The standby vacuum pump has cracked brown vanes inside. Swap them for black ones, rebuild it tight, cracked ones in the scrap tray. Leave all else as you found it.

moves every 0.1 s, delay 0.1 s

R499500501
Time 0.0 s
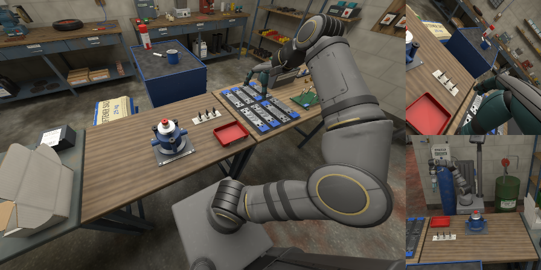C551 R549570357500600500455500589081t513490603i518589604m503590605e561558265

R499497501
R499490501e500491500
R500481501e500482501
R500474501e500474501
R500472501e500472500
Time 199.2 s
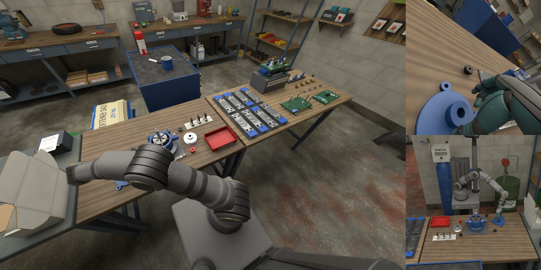C551 R407652319500600499523501597056t512497605i516583605m504548590e474571282

Rt500496499i498502499m501496487
Ri499502499m500499493
Rm500499496
hold
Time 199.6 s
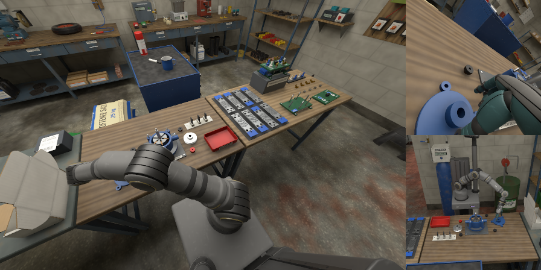C551 R407652319500600499523501597060t513489603i513587605m505537566e474571282

Ri500503499
R502492502500501500500t500506501i500494500
R506479504500503500500t500511501i500489500
R517465511500510500500t500513501i500487500
R533456521500519500500t500513500i500488500
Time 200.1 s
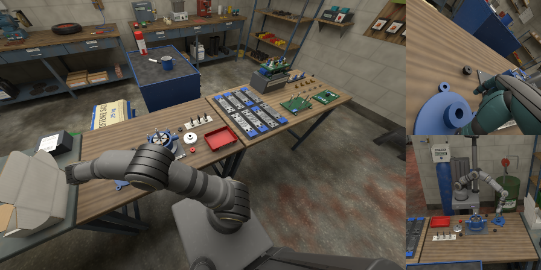C551 R407649319500600499524501597051t513494604i513580605m505536563e475570282

R549456531500527500500t500513500i500487500
R560462537500534500500t500513500i500487500
R567472541500538500500t500512500i500488500
R571481544500540499500t500510500i500488500
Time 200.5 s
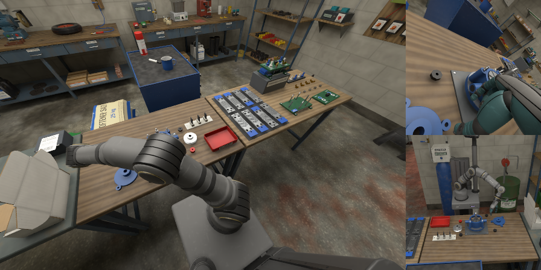C551 R420636327499600499548501588028t513510604i513564605m505536563e482562284

R569491543500539499500t500508500i500495500
R564499539500536499500t500509500i500495500
R551507531501529500500t500503500i500495499
R534514520501519500500t501514496i502482494m500500498
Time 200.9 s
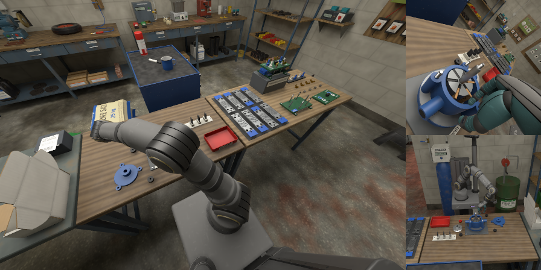C551 R440632339499600499577501563014t513520604i513555605m505536563e488559288

R518514511500511500500t500503500i500499500m500501500
R508510505t501509498i501494498m500500499
Rt502517494i503487494m500500498
Rt500499500i500502501m500500501
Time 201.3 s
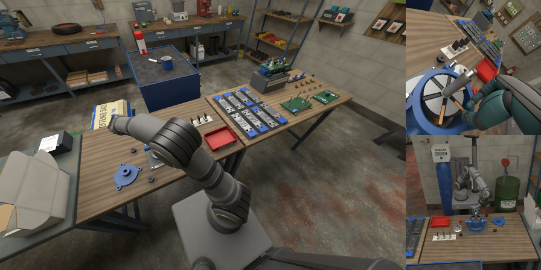C551 R451636346499600500590501544001t513529603i514547604m505537562e488559291

R501500501t499493502i498510503m500500501
hold
R501501501
R501504500t500499501
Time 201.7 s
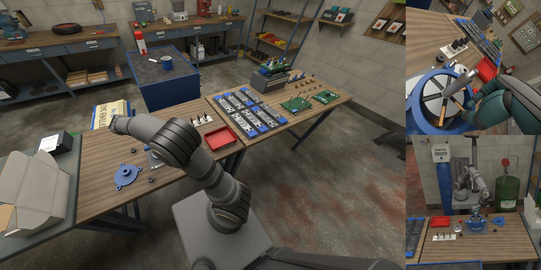C551 R451636346499600500590501544001t513529603i513548604m505537562e488559291

R501508500
R500510500
R500510501
hold
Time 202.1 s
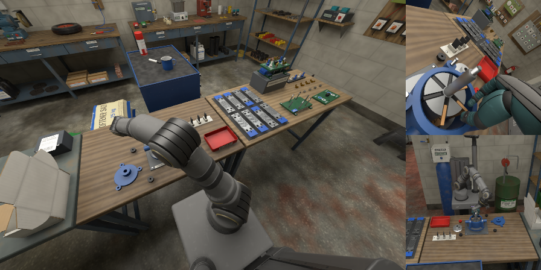C551 R451638346499600500590501544005t513527605i513552605m505537562e488560291

hold
R501501500
Rt500504500i500498501
Rt500506500i500496501
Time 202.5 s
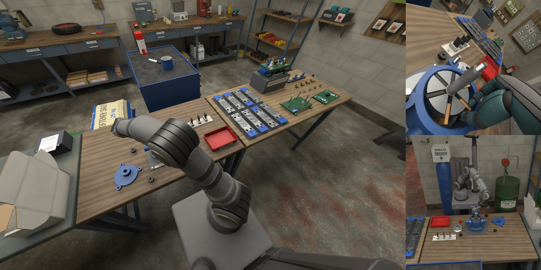C551 R451640346499600500590501544005t513527605i513552605m505537562e487560291

Rt500506500i501495500
Rt500506499i501492499
Rt500506500i501493499
Rt500504498i501495498
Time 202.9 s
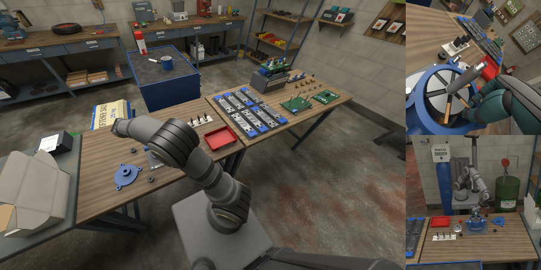C551 R451640346499600500590501544000t513532605i513548606m505537562e487560291

Rt501508497i502492497m500500498
Rt501510496i502490496m500500497
hold
Ri501489496m500500497
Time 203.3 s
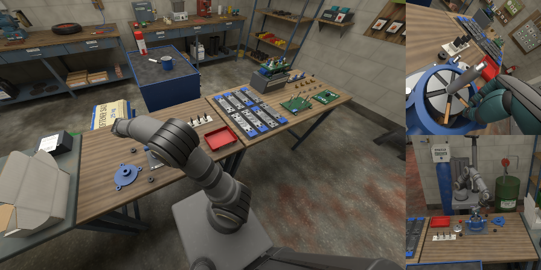C551 R451640346499600500590501544000t513533604i514546606m505537561e487560291

hold
Rm500500497
hold
R501493501
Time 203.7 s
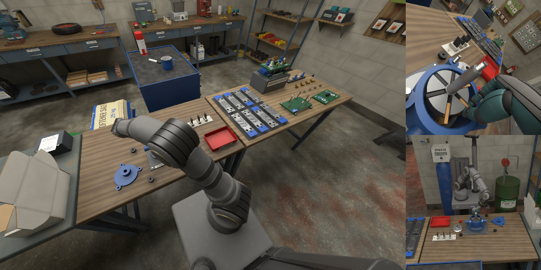C551 R451640346499600500590501544000t513533605i514546606m505537557e487560291

R501483501i502490496m500500498
R501472501
R500464501
R500462500m500500498
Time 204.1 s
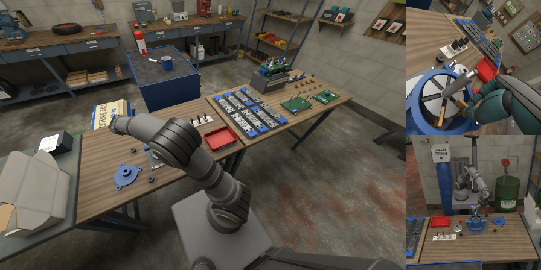C551 R451634346499600500590501544000t513533605i514546605m505537555e488559291

R500465500
R501473500
R501484501
R501492501
